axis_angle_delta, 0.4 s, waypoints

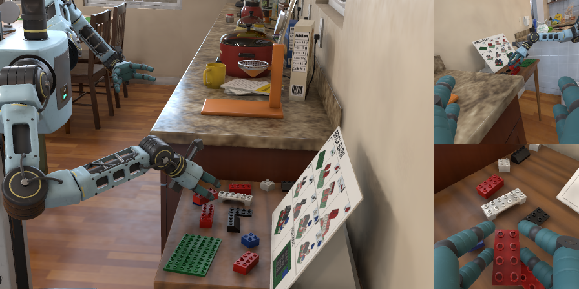R 513 -194 77, 60 48 -64, 63 -78 0, 25, tips 18 -20 131, 19 21 131, -19 22 131, -19 -21 131. L 283 340 242, 42 -91 -7, -89 -40 -21, 112, tips 19 66 131, 19 -66 131, -19 -66 131, -19 66 131. Base. Camera 432 -1496 682, 7 94 -35, 100 -7 3

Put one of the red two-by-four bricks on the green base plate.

right position: -2.1 -12.9 -0.3; rotation: -0.01 0.01 -1.00 31.0; gripper: 2.5; thumb: 0.0 0.0 0.0; index: 0.0 0.0 -0.1; middle: 0.0 -1.2 -0.4; ring: 0.0 1.1 -0.3
left position: 0.0 0.0 0.0; rotation: 0.92 0.16 0.37 0.1
base: 0.0 0.0 0.0
